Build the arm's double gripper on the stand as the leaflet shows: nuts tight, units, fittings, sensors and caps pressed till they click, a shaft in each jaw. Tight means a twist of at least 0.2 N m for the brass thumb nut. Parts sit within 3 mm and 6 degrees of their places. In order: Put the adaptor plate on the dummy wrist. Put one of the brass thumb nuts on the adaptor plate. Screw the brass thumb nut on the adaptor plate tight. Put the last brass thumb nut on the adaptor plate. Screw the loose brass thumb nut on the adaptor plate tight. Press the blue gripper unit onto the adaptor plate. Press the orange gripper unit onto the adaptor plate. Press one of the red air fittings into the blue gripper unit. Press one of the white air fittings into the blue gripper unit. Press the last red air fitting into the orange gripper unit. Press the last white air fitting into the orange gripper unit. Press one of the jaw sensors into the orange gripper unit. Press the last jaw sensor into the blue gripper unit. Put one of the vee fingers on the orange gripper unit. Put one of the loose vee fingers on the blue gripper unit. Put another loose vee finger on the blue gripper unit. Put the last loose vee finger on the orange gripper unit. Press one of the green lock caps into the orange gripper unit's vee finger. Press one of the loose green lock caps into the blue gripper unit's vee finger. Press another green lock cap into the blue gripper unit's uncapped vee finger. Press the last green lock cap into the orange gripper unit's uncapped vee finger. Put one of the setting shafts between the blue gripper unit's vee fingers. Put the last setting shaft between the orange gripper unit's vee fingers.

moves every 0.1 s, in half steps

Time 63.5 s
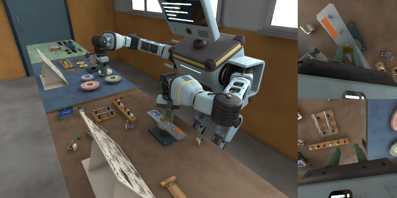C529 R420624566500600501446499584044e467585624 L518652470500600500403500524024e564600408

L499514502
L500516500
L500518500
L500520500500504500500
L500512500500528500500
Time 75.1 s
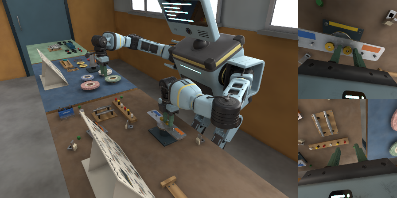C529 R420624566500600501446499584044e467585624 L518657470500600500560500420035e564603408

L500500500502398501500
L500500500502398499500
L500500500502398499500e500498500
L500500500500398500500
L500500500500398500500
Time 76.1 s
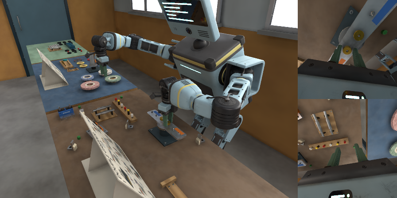C529 R420625566500600501446499584044e467585624 L518657470500600500553500585035e564603408

L500500500502398501500
L500500500502398499500
L500500500502398499500e500498500
L500500500500398500500
L500500500500398500500
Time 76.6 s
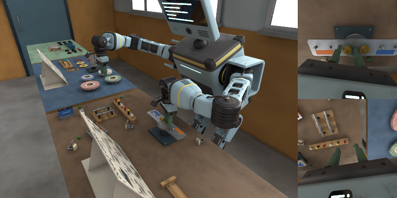C529 R420624566500600501446499584044e467585624 L518657470500600500460501592035e564603408

L500500500502400499500
L500500500502398501500e502498499
L500500500502398501500
L500500500500398500500
L500500500500398500500e498498501
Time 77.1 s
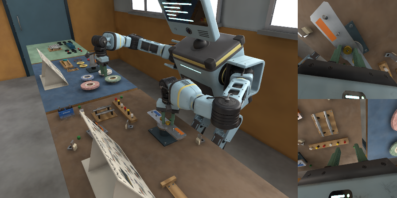C529 R420624566500600501446499584044e467585624 L518657470500600500402500519035e564603408

L500500500502406501500
L500500500502440499500
L500500500
hold
hold
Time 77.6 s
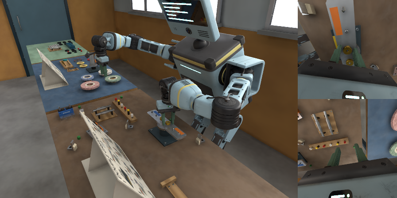C529 R420624566500600501446499584044e467585624 L518657470500600500401501483035e564603408

L500500500498528501465
L500500500498558501500
L500500500500580500500
L500500500500594500500e502494499
L500500500498600501500
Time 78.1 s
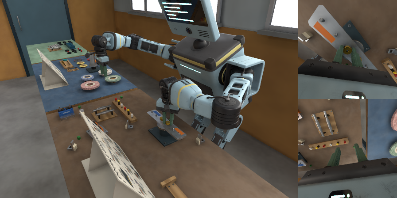C529 R420624566500600501446499584044e467585624 L518657470500600500412500547024e564603408

L500500500498604501500
L500500500500604500500
L500500500499602498500
L500500500498602499500e499494498
L500500500498602501500
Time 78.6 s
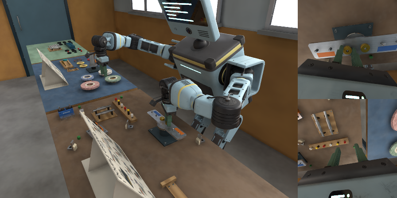C529 R420625566500600501446499584044e467585624 L518657470500600501489499599024e564603408

L500500500498602501500
L500500500498602501500
L501500502498602501500
L501500502496602501500e495492503
L501500502496602501500
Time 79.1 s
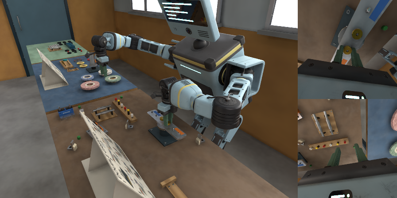C529 R420625565500600501446499584044e467585624 L518657470500600500576500565024e564603408

L501500502498602501500
L501500502498604501500
L501500502498604501500
L501500502498602501500e497494503
L501500502498602501500
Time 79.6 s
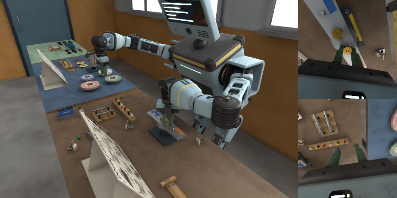C529 R420624566500600501446499584044e467585624 L518657470500600500597500475024e564603408

L501500502498602501500
L501500502498602501500
L501500502500602500500
L501500502500602500500e500494500
L501500502498604499500
